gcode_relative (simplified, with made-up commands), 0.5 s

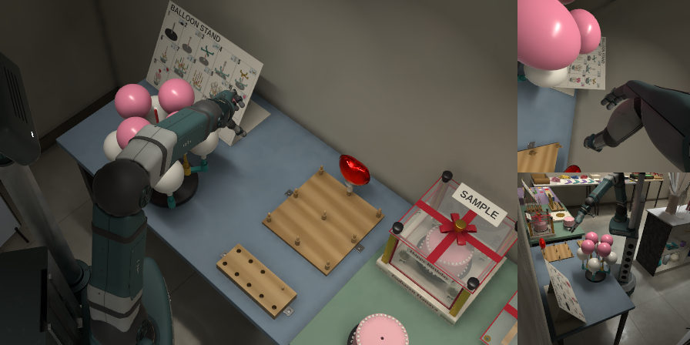R 392 500 366, 51 6 -86, 2 100 8, 70, tips 15 5 125, 21 89 126, 4 90 125. Base. Camera 243 -533 1597, 11 57 -82, 98 -18 1

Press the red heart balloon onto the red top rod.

G91 G1 X99.3 Y-16.8 Z-39.9 A0.6 B10.0 C-16.7 S70.2
